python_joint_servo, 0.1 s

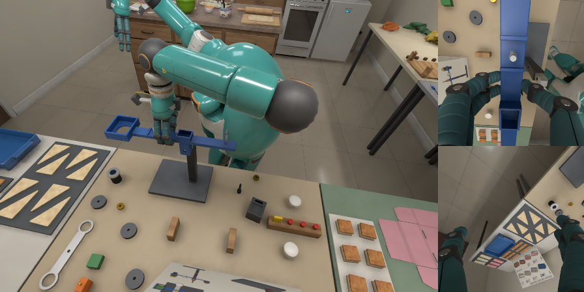R joints 115 100 -62 116 117 -107 -36, 329 -334 455, 27 -2 -96, 9 100 0, 126, tips 0 -75 146, 12 74 147, -12 74 147. L joints 124 68 -87 112 122 -90 114, 365 150 356, 0 1 -100, -70 -71 0, 24, tips 0 21 145, 12 -20 146, -12 -20 147. Torso joints 487. Base. Camera 519 600 805, -41 -55 -73, -83 56 4
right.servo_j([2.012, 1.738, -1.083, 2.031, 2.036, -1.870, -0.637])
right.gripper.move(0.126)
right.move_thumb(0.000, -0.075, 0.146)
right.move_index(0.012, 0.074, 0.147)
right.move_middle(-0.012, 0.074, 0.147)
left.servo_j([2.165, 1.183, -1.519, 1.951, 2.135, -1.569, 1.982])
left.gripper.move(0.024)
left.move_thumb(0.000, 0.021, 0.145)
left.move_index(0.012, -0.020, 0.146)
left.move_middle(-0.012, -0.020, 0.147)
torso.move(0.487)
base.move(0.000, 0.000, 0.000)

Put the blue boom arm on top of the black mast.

right.servo_j([2.016, 1.737, -1.080, 2.033, 2.039, -1.873, -0.632])
left.servo_j([2.195, 1.131, -1.505, 1.923, 2.163, -1.577, 2.018])
left.gripper.move(0.009)
left.move_thumb(0.000, -0.001, 0.135)
left.move_index(0.012, -0.003, 0.140)
left.move_middle(-0.012, -0.001, 0.140)
